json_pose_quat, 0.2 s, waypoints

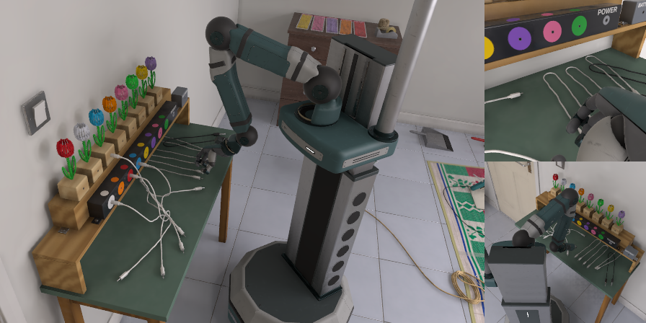R 350 -247 97, 63 12 -77, -4 -98 -18, 19, tips 17 23 106, 17 71 107, 6 43 74. Base. Camera 877 855 1040, -44 -68 -59, -86 50 7
{"arm": {"position": [0.350, -0.247, 0.097], "rotation": [0.078, -0.938, 0.048, -0.333], "gripper": 0.019, "thumb": [0.017, 0.023, 0.106], "index": [0.017, 0.071, 0.107], "middle": [0.006, 0.043, 0.074]}, "base": [0.000, 0.000, 0.000]}

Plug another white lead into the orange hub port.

{"arm": {"position": [0.348, -0.251, 0.043], "rotation": [0.027, -0.937, 0.005, -0.349], "gripper": 0.020, "index": [0.016, 0.071, 0.107]}}
